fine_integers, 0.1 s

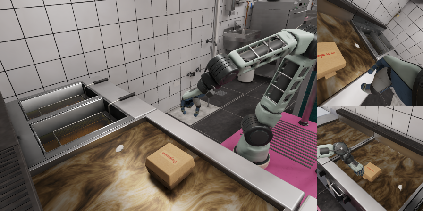R 657 -168 182, 0 0 -100, 40 -91 0, 17, tips 13 18 104, 13 60 105, 5 37 61, -8 34 54, -18 33 49. Camera 1174 307 617, -53 -69 -49, -77 63 -6
65664,-16807,18171,30728,6499,-6,1749,1331,1841,10405,1338,6050,10483,538,3651,6103,-842,3369,5405,-1790,3307,4865

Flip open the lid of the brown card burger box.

69060,-15021,15182,31161,3931,-20,2997,1231,1141,10505,1238,6850,10583,539,3664,6247,-846,3373,5565,-1787,3331,4936
